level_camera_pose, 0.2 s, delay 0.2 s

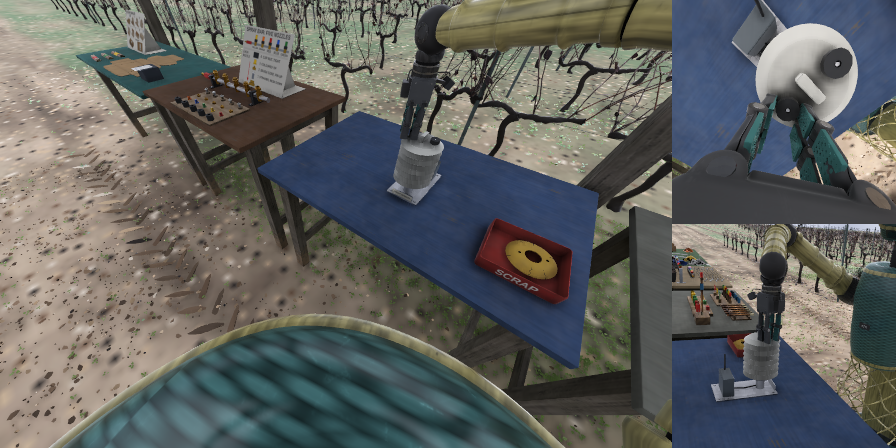R 224 333 660, 0 100 0, -21 0 -98, 30. Base. Camera 557, 0 76 65, 100 0 0
R556583415500600500479500402030 B500500500

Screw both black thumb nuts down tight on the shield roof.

R556583415500600500474500403000
